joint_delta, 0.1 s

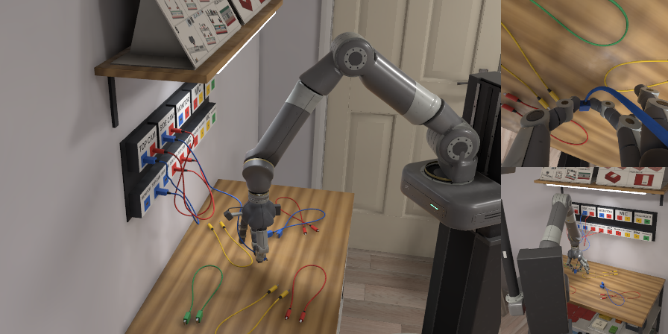R joints 20 46 3 103 -9 37 71, 576 -159 863, 1 4 -100, -16 -99 -4, 13, tips 0 -18 175, 30 96 176, 0 17 178, -30 96 176. Torso joints 826. Base. Camera 1164 1232 1852, -34 -84 -42, -93 37 1

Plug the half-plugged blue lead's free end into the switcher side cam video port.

R500496500500499507497487t500530484i500500500m500453471r500499500 B500500500
